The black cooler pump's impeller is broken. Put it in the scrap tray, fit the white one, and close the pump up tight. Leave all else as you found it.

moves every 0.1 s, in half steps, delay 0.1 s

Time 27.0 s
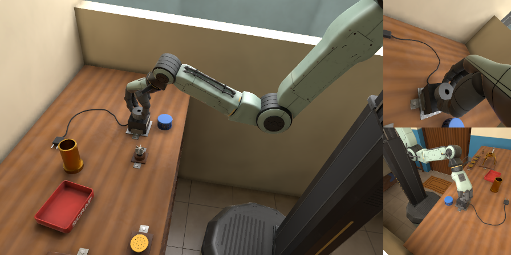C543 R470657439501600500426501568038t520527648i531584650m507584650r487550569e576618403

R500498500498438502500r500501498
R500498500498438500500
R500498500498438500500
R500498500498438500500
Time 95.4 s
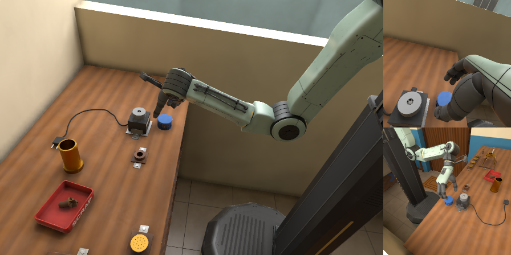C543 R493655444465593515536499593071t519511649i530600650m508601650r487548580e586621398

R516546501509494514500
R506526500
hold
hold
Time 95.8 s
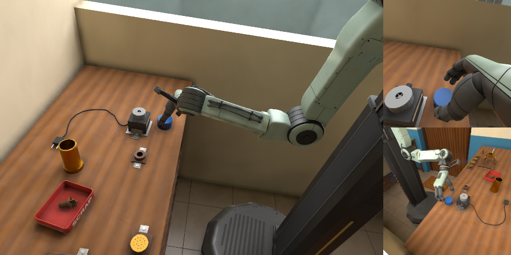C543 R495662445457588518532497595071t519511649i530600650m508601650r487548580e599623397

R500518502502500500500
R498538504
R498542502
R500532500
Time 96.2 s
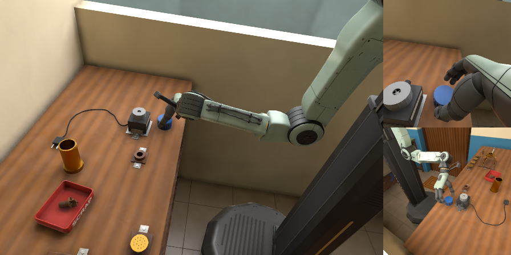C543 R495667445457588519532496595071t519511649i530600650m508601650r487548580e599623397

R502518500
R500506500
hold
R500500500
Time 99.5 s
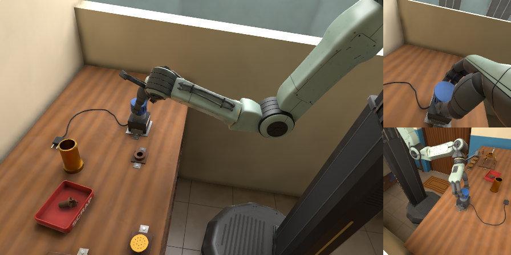C543 R471648439459590513523496597050t519521649i531590650m508590650r487552567e575618397

R502508500502500506500
R502510498
R500510498500500502500
R500512500
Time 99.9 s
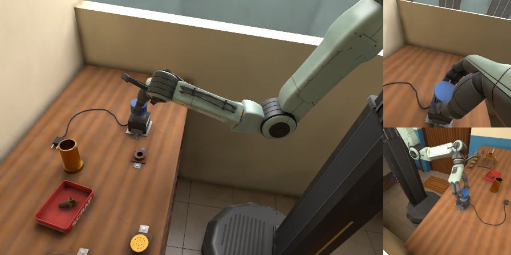C543 R471649439457589514523496597050t519521649i531590650m508590650r487552567e577618397

R500512500
R500512500
R500510500
R500510500
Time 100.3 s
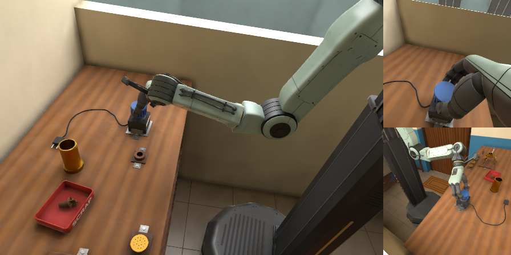C543 R471652439457589514523496597050t519521649i531590650m508590650r487552567e577618397

R500510500
R500512500
R500512500
R500510500
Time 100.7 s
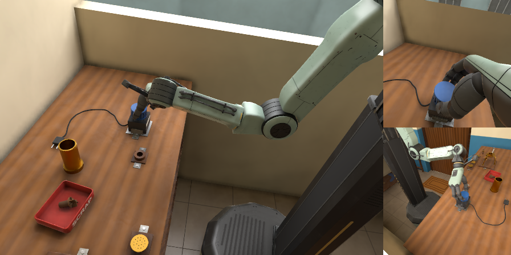C543 R471655439457589514523496597050t519521649i531590650m508590650r487552567e578619397

R500510500
R500510500
R500514500
R500518500
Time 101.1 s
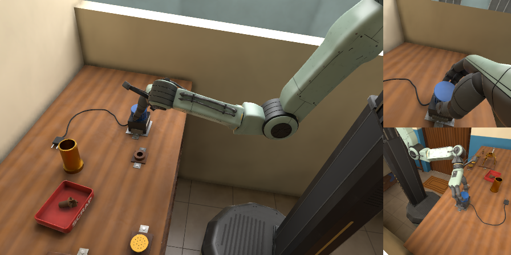C543 R471656439456589514523496597050t520521649i531590650m508590650r487552567e578619397

R500522500
R500526500
R500530500
hold
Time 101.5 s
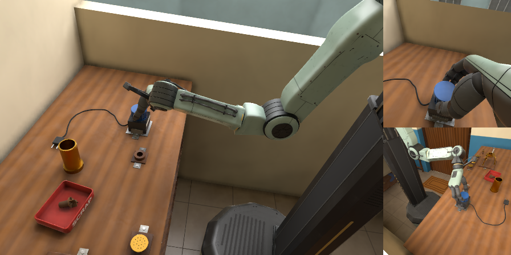C543 R471656439456588514523496597049t520521649i531590650m508590649r487552567e578619397

R498528500
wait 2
R498520500
R498512500
R498506500
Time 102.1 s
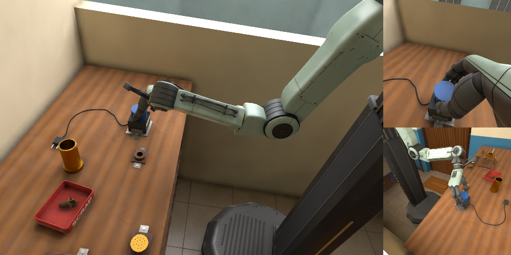C543 R471656439456589514523496597049t521521649i531590650m508590649r487552567e579619397

R498500500
R498496500
R498496500
hold
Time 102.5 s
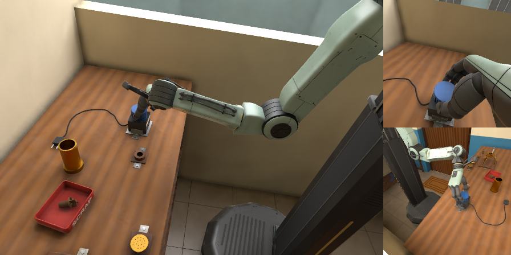C543 R471656439457589514523496597050t520521649i531590650m508590650r487552567e578619397

R500496500
hold
hold
R500500500
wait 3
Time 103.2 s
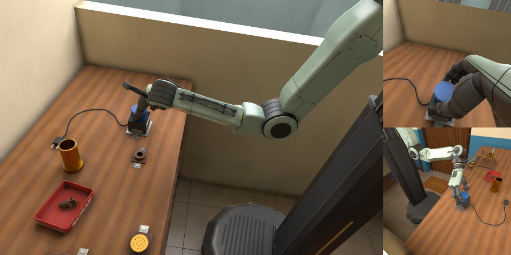C543 R471656439457589514523496597050t520521649i531590650m507590650r487552567e578619397

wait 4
R500498500500498500500t503527494i499486497m500486496
R500498500500496500500t501508499i500496499m500496499
Rt500499500i500501500m500501500
R498498500500496500500
R498500500t499500500i500501500m500501500
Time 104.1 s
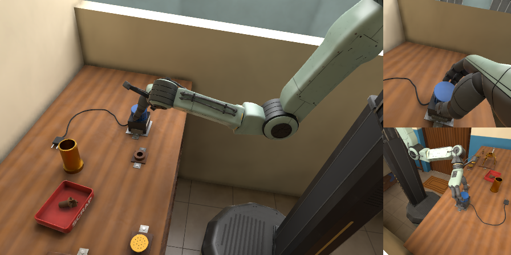C543 R471656439457589513522496598052t520519649i531591650m507591650r487552567e579619397

R500502500500496500500
Rt500498500i500503500m500503500
R502498500500496502500t500493500i500507500m500507500r500498504
R502470500t500490499i500510500m501511499r500498506
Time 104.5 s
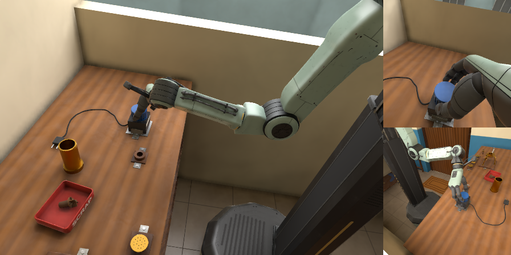C543 R471656439456589512519496598056t520518649i531593650m507593650r487552567e579619397

R504436500t500491500i500510500m501510500r500499506
R512406496t500494500i500508500m501507500r500499507
R524396491i499504500r500499506
R536410489i499501500m500501500r500498505
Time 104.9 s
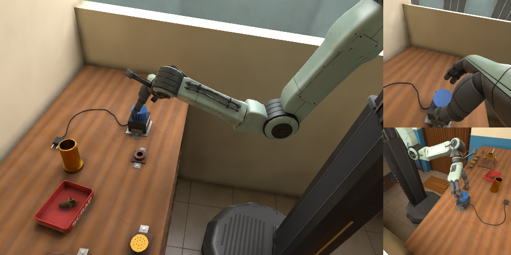C543 R472643439455589511518496598078t519507649i531605650m508605650r487550574e579619397

R540434489
R526464491
hold
R500502500
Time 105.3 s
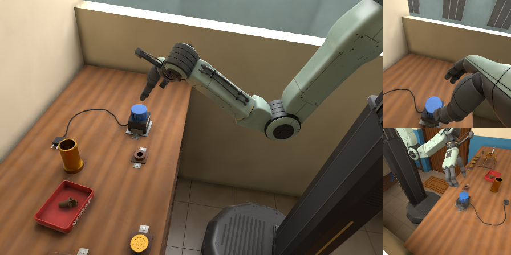C543 R479627436455589511518496598081t519506649i530606650m508606650r487548579e580619397

hold
hold
hold
hold
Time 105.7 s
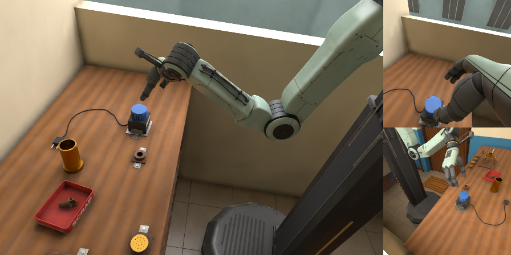C543 R479628436456589511518496598080t519506649i530606650m508606650r487548579e580619397

hold
hold
hold
hold
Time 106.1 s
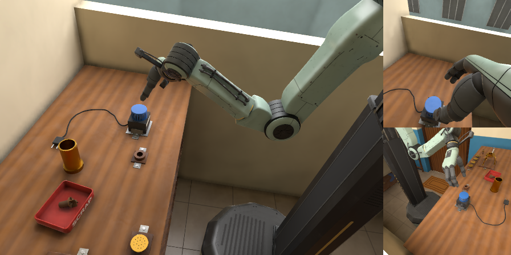C543 R479628436456589511518496598080t519506649i530606650m508606650r487548579e580619397

hold
hold
hold
hold
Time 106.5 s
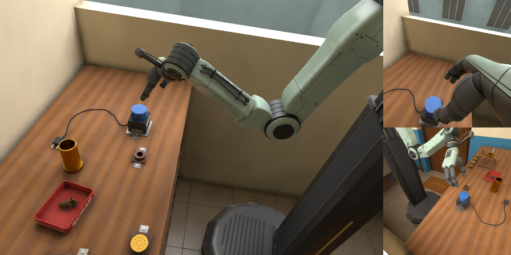C543 R479628436456589511518496598080t519506649i530606650m508606650r487548579e580619397

hold
hold
hold
hold
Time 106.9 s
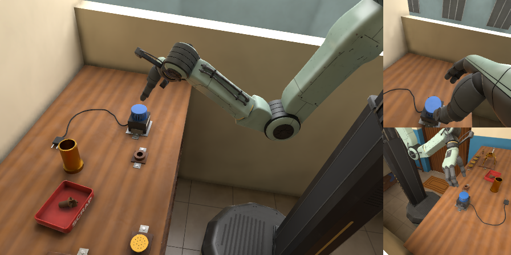C543 R479628436456589511518496598080t519506649i530606650m508606650r487548579e580619397

done
